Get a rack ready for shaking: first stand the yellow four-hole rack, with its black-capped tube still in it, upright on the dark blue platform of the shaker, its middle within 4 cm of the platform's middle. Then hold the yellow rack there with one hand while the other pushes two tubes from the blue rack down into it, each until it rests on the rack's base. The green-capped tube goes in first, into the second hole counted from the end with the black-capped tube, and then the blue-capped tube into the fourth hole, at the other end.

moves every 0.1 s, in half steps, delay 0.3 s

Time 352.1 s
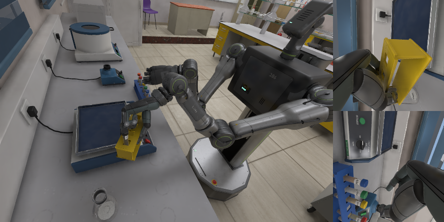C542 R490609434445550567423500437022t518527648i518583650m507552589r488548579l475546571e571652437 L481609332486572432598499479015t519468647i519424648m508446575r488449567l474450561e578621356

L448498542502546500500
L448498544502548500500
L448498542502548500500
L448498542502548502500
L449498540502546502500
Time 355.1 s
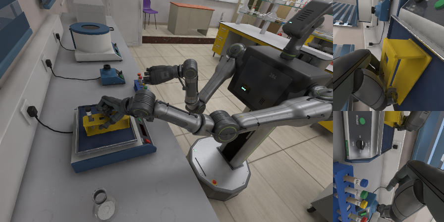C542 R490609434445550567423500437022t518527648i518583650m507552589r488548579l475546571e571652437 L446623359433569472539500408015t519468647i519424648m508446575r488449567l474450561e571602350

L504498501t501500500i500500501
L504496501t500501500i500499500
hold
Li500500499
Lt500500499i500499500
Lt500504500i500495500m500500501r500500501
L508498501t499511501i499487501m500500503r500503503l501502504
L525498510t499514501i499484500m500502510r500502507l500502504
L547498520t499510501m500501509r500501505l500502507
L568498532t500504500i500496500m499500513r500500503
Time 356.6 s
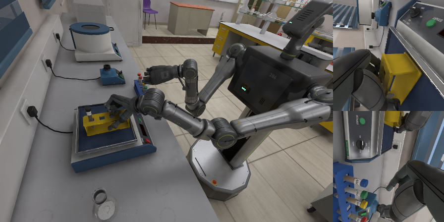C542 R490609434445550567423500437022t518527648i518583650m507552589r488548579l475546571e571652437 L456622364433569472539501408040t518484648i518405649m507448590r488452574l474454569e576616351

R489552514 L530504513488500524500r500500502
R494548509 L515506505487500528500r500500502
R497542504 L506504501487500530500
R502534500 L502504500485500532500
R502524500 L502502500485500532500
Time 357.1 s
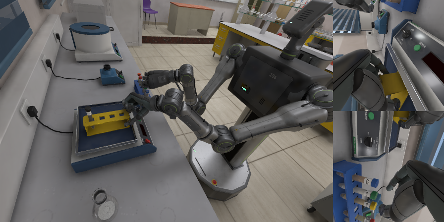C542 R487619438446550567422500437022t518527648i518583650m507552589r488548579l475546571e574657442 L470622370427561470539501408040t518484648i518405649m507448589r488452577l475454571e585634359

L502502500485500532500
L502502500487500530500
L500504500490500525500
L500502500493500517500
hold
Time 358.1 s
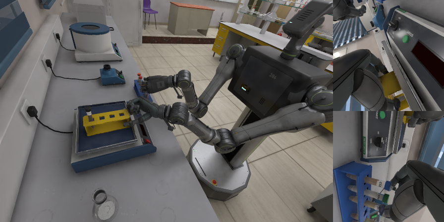C542 R486626438446550567422500437022t518527648i518583650m507552589r488548579l475546571e579661444 L469623370411527463539500408040t518484648i518405649m507448589r488452578l475454571e596648368

hold
L504498499
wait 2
L502498500
hold
Rt500504500i500495500 Lt500497500i500503500
Rt500506500i500493500 Lt500493500i500507500
Rt500506500i500493500 Lt500490500i500509500
Rt500505500i501493500 Lt500489500i500510500
Rt500505500i501493500 Lt500490500i500511500
Rt500505500i501493500 Lt500492500i500504500
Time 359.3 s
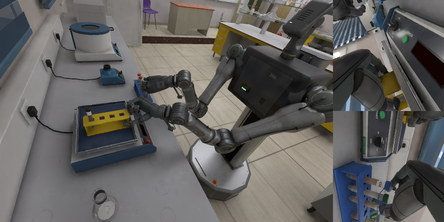C542 R486626438446550567422500437017t518531648i518580650m507552589r488548579l475546571e579661444 L469623369411527463539500408036t518482648i518408649m507448589r488452578l475454571e596648368

Rt500502500 Lt500502500
Rt500510497i501489496m500500498r500500499l500500499 Lt501494499i501509498m500500498r500500499l500500499
Rt502521492i503479491m500500496r500500496l500500497 Lt502483495i503521494m500500496r500500496l500500497
Rt503531488i505471487l501500497 Lt503473492i504527491l501500497
Ri505473488m500500496r500500496l501501497 Lt502474492m500500496r500500497l501499497
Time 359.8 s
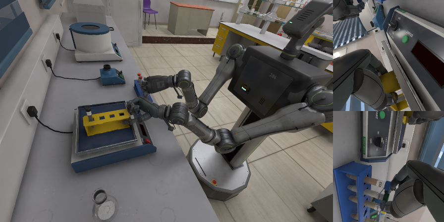C542 R486626438446550567422500437008t518536649i519572651m507552589r488548579l475546571e579661444 L469623369411527463539500408020t518471648i518417649m507448589r488452578l475454571e596648368

Ri505473488m500500496r500500497l501501497 Lt502476493m500500496r500500497l501499497
Rm500500496r500500497l501501497 Lt501478494m500500496r500500497l501499497
Rm500500496r500500497l500500497 Lm500500496r500499497l500499497
Rm500500496r500501497l500500497 Lm500500496r500499497l500500497
Rm500500496r500501497
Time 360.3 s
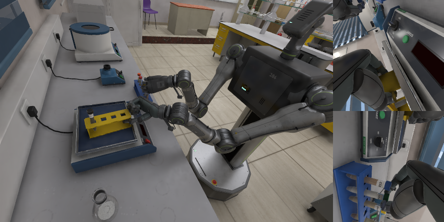C542 R486626438446550567422500437006t518537648i520570649m507552583r488548574l475547566e579661444 L469623369411527463539500408011t519465646i520425647m507448583r488452574l475453567e596648368

Rt504530489m500500497r499501497l500501498 Lt502478493m500499497r499499497l500499497
Rm500501497
Rr500501498l500501499
Lt502479494m500499498r500498498l500499499
R504488499r500502499l500501499
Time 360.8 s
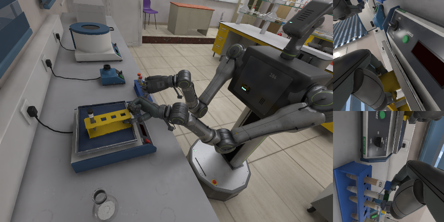C542 R486626438446550567422500437006t518537648i519570649m508552577r488549569l475548562e579661444 L469623369411527463539500408011t519465646i520425647m507448577r488451569l475452562e596648368

R504466499
R502444498
R502426500
R502416500
R502404500
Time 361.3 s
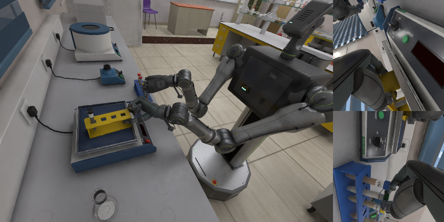C542 R486624438446550567422500437006t518537648i519570649m508553575r488551567l474550561e578660444 L469623369411527463539500408012t519465646i520425647m507446574r488449566l474450560e596648368

R502392498
R500376498500498500500
R496374489500492500500
R486380475500482500500
R477404458500470500500
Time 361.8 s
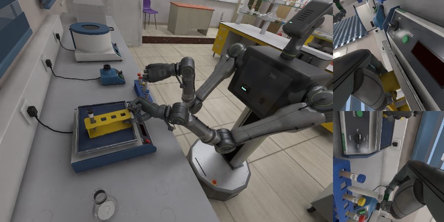C542 R486606438445550567422500437006t518537648i519570649m508553575r488551567l474550561e564649442 L469623369411527463539500408012t519465646i520425647m507446574r488449566l474450560e596648368

R469438444500460500500
R464468437500454500500
R460486435500452500500
R460490435498452500500 Lt503478494
R460494435498452500500
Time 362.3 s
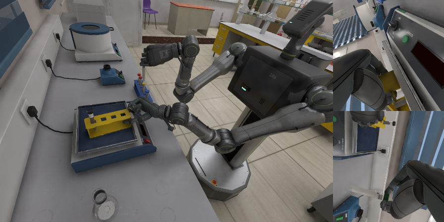C542 R482583431436550558433500426006t518537648i519570649m508553575r488551567l474550561e546630444 L469623369411527463539500408012t519465646i520425647m507446574r488449566l474450560e596648368

R460494433498450500500
R458496434498450500500
R456494434498450500500
R456494434498450502500t505530489
R456494434498450502500
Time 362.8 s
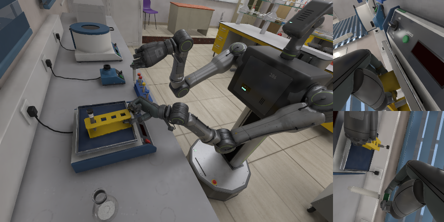C542 R472581416420550534462501408006t518537648i519570649m508553575r488551567l474550561e539625451 L469623369411527463539500408012t519465646i520425647m507446574r488449566l474450560e596648368

R456496434498450500500
R456494434496450499500
R456494434496450499500
R454494434496450501500
R454494434498450502500
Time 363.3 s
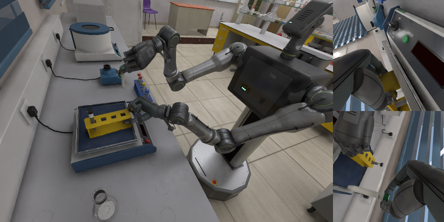C542 R462580400413550503497501400006t518537648i519570649m508553575r488551567l474550561e533619460 L469623369411527463539500408012t519465646i520425647m507446574r488449566l474450560e596648368

R454494436498452500500
R456494436498452500500
R460496435498456500500
R472502426498462502500
R487508419498470502500
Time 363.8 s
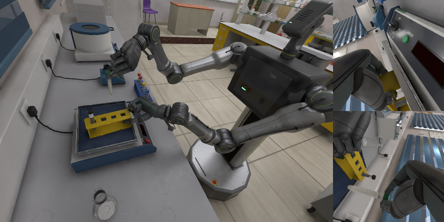C542 R452578385418550472533501405006t518537648i519570649m508553575r488551567l474550561e527607462 L469623370411527463539500408012t519465646i520425647m507446574r488449566l474450560e596648368

R508520416498482500500
R520528426
R523540449
R515542472
R508530491
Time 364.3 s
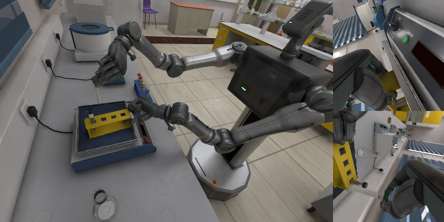C542 R446579368428550451556500417006t518537648i519570649m508553575r488551567l474550561e526593454 L469623370411527463539500408012t519465646i520425647m507446574r488449566l474450560e596648368

hold
hold
R504498499500498500500
hold
hold
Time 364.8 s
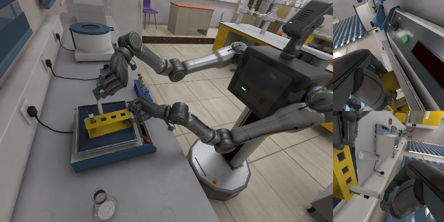C542 R449586361429550451557500418006t518537648i519570649m508553575r488551567l474550561e528597450 L469623370411527463539500408012t519465646i520425647m507446574r488449566l474450560e596648368

hold
L500498500500504500500
L498498498500508500500
L496498497500512500500
L494500497500514500500
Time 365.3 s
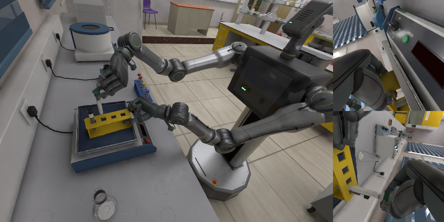C542 R449586361429550450558500418006t518537648i519570649m508553575r488551567l474550561e528597450 L469623370411527463539500408012t519465646i520425647m507446574r488449566l474450560e596648368

L494498499500512500500
L496498499500510500500
hold
L500498500500504500500
hold
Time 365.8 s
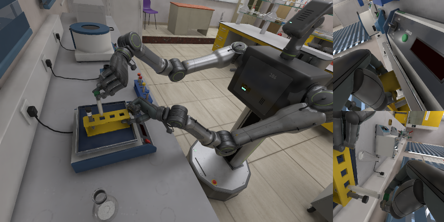C542 R449586361429550450557500418006t518537648i519570649m508553575r488551567l474550561e528597450 L468623369409527470531500405012t519465646i520425647m507446574r488449566l474450560e595647363

hold
hold
R503500494
R503502492
R504506490
R503508494
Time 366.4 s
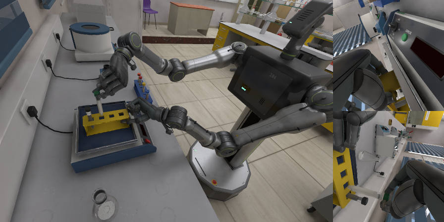C542 R449586361429550450557500418006t518537648i519570649m508553575r488551567l474550561e528597450 L467623370408528472529500404012t519465646i520425647m507446574r488449566l474450560e595646362

R502512498
R504512501
R504512501
R504510501 Lt503478493i502521494
R504508501
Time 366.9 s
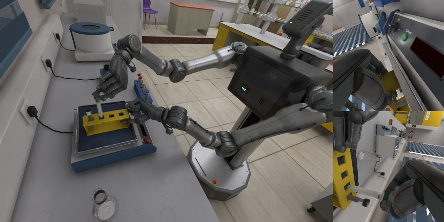C542 R449588360429550450557500418006t518537648i519570649m508553575r488551567l474550561e528598449 L467623370408528472529500404012t519465646i520425647m507446574r488449566l474450560e595646362

hold
hold
hold
hold
hold
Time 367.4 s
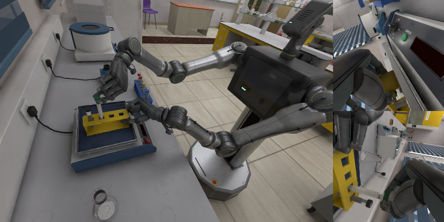C542 R449590360429550450557500418006t518537648i519570649m508553575r488551567l474550561e529600450 L467623370408528472529500404011t520464645i519423648m507446574r488449566l474450560e595646362

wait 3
R504510501
R504522501
R504534501
R504536501
R504534501 Lt502480494i503523492
R504528503
R504520501
R504518501
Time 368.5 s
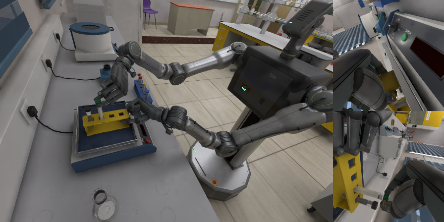C542 R449595360429550450557500418006t518537648i519570649m508553575r488551567l474550561e530603450 L467623370408528472529500404011t520464645i519423648m507446574r488449566l474450560e595646362

R504518501
R504516501
R504514501
R504514501
hold
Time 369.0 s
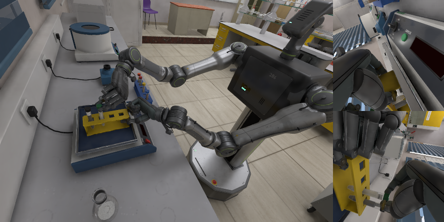C542 R449601360429550450557500418006t518537648i519570649m508553575r488551567l474550561e531607450 L467623370408528472529500404011t519464645i518424647m507446574r488449566l474450560e595646362

hold
hold
R502504500500500500500t505523492i503480492
R504498501t502508498i501493498
R504498501t500499500i500501500
R504498501
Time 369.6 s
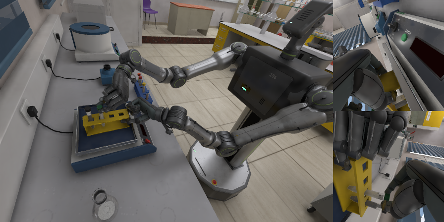C542 R449602360429549450558500418006t517537648i519570649m508553575r488551567l474550561e531608451 L467623370408528472529500404011t519464645i518424647m507446574r488449566l474450560e595646362

Rt500499500
R504494501i500500499
R508476503t501498500i500502500
R509454506t501494500i499508500m500500502r500499502l500498502
R516432511t501491500i499512500m500497505r500496504l500499504 Lt501480495
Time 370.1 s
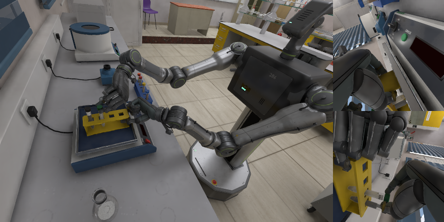C542 R449602360429549450558500418010t516535648i519572649m508553575r488551567l474550561e531609451 L467623370408528472529500404011t519464645i518424647m507446574r488449566l474450560e595646362

R523426520502502500500t501494500m500499508r500498507l501497504
R539444547503504496500t501498500i500504500m500500505r500499505l501499505
R553468574506506491500t500501500m500500503r500500503
R563494598506508487500m500500503r500500502l500500504
R569506607509508485500r500500502l500500502
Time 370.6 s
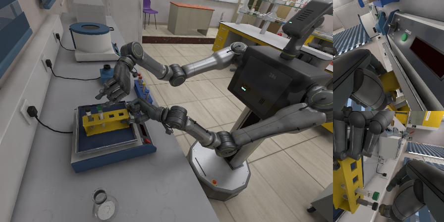C542 R451593362429550450557500418022t518527648i518583649m508551580r488548571l474548564e530605452 L467623370408528472529500404012t519465646i518425647m507446574r488449566l474450560e595646362

R571516609509510485500m500500503r500500502l500500502
R571518607509510485500m500500503r500500503l501500502
R571522607509508485500
R569524607509508485500m500501502
R569530607509508485500
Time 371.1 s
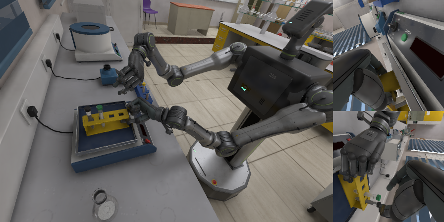C542 R464591382430557457552499415022t518528648i518584649m508551585r488548576l474547569e530615465 L467623370408528472529500404012t518465646i518425647m507446574r488449566l474450560e595646362

R569534607509508485500
R570538605509508483500
R568542605509508483500
R565544600509508485500
R562544593508508487500
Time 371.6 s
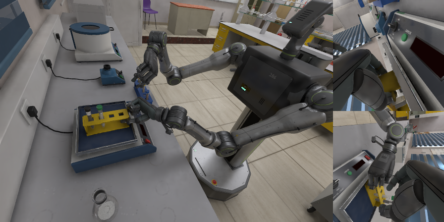C542 R479597405434566465546499411022t518528648i518584649m508552588r488548578l475547571e531624484 L467623370408528472529500404012t518465646i518425647m507446574r488449566l474450560e595646362

R554538580508508489500
R542528562506506489500
R528518539
hold
hold
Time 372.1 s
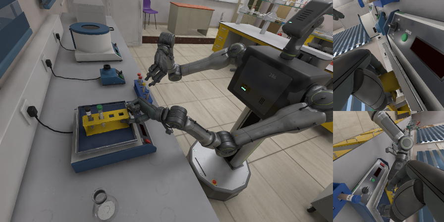C542 R492607427438574473541500409022t518528648i518584649m508552588r488548578l475547571e537630507 L467623370408528472529500404012t518465646i518425647m507446574r488449566l474450560e595646361

hold
hold
R495512495 Lt501478494
R487530492502500500500
R481546491
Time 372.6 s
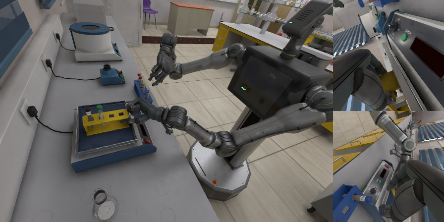C542 R496609432441576475539500408022t518528648i518584649m508552588r488548578l475547571e538630514 L467623370408528472529500404012t518465646i518425647m507446574r488449566l474450560e595646361

R481552491
R489550494
R495544495
R500538498
R502532498
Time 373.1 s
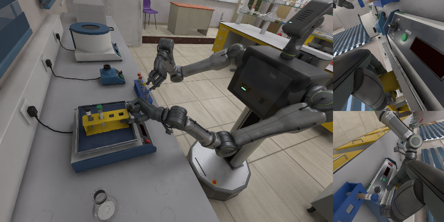C542 R492617431441577475539501408022t518528648i518584649m508552588r488548578l475547571e541635511 L467623370408528472529500404012t518465646i518425647m507446574r488449566l474450560e595646361

R502520498
R502510498
hold
hold
hold
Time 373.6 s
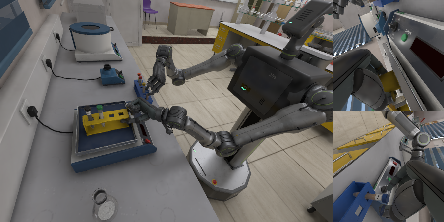C542 R491625430441577475539501408022t518528648i518584649m508552588r488548578l475547571e545641510 L467623370408528472529500404012t518465646i518425647m507446574r488449566l474450560e595646361

Rt500502500i500499500
Rt500505500i500495500
hold
Rt500504500i500495500
Rt500504500i500495500
Rt500504500i500495500
Rt500504500i500495500
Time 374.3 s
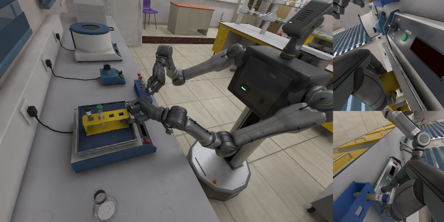C542 R491625430441577475539501408017t518532648i518580649m508552588r488548578l475547571e545641510 L467623370408528472529500404012t518465646i518425647m507446574r488449566l474450560e595646361

Rt500504500i500495500
Rt500504500i501495500
Rt500505498i501494498
Rt502516495i503484494m500500497r500500497l500500497
Rt502526490i504475489m500500496
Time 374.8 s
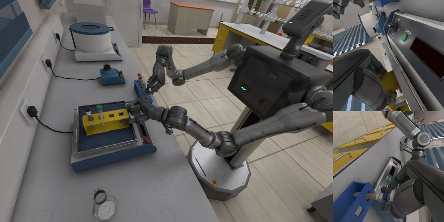C542 R491625430441577475539501408008t518537648i518574650m508552588r488548578l475547571e545641510 L467623370408528472529500404012t518465646i518425647m507446574r488449566l474450560e595646361

Rt503529489i505474489r500500496l501500497
Ri505474489m500500496r500500497l501501497
Rm500500496r500500497l501501497
Rt506526490i493474488m500500496r500500497l500501497
Rt509525490i491475488m500500496r500501497l500500497
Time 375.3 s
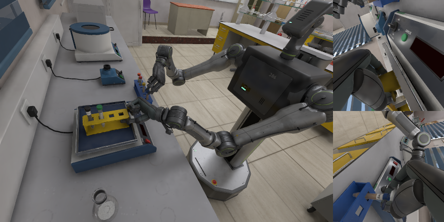C542 R491625430441577475539501408005t518539647i522571649m508552585r489548575l475547568e545641510 L467623370408528472529500404012t518465646i518425647m507446574r488449566l474450560e595646361

Rt512526490m500500496r500501497l500500497
hold
Rt512527489i500474488m500501497r499501497l500501498
hold
hold
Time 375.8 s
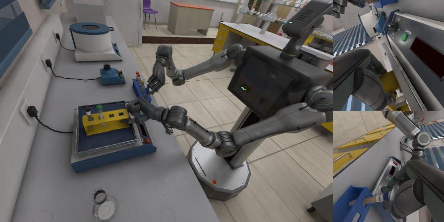C542 R491625430441577475539501408004t514540647i523570649m508552578r489549570l475548563e545641510 L467623370408528472529500404012t518465646i518425647m507446574r488449566l474450560e595646361

R504494501t509527489i497472487r500502499l500501499
R504476501
R502454500
R502432498i504476490m500500499
R502420498
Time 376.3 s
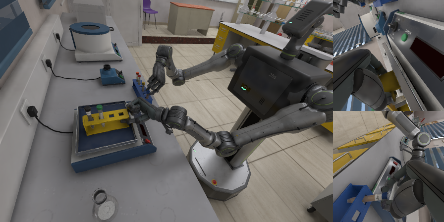C542 R491625430441577475539501408005t518539647i525571649m508553575r488550567l474549561e545641510 L467623370408528472529500404012t518465646i518425647m507446574r488449566l474450560e595646361

R504410499t500528490
R502400498
R503388496
R499376492t498527489i505474489
R488378474500498500500
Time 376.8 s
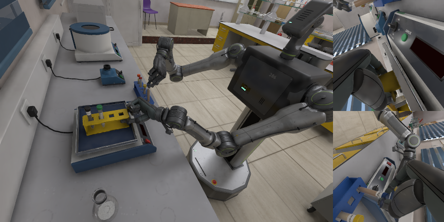C542 R491612430441577475539501408005t526539647i519571649m508553574r488551567l474550560e538632510 L467623370408528472529500404012t518465646i518425647m507446574r488449566l474450560e595646361

R474388449
R458418422500498500500
R447446402500498500500
R441468391
R438478384500496502500
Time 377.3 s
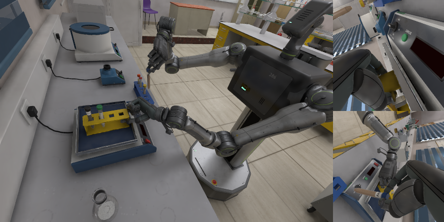C542 R489587427441577475540500408005t523539648i522571649m508553574r488551567l474550560e527612503 L467623370408527472529500404012t518465646i518425647m507446574r488449566l474450560e595646361

R436484384
R436486384500496502500
R438486384
R442486385499498504500
R460494388499498504500
